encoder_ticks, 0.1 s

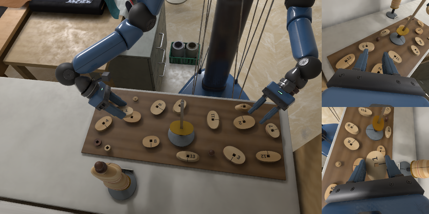R joints 42 31 60 40 -111 34, 510 -420 159, 14 68 -72, 90 22 38, 55. L joints -2 -13 107 45 -56 122, 483 69 148, 58 -60 -55, -73 -68 -2, 41. Torso joints 803. Base. Camera 876 -177 891, -47 -12 -88, -13 99 -6
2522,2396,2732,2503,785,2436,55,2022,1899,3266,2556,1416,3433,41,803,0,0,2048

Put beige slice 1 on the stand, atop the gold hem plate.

2521,2399,2726,2502,789,2435,45,2022,1902,3262,2556,1416,3433,41,803,-5,39,1977
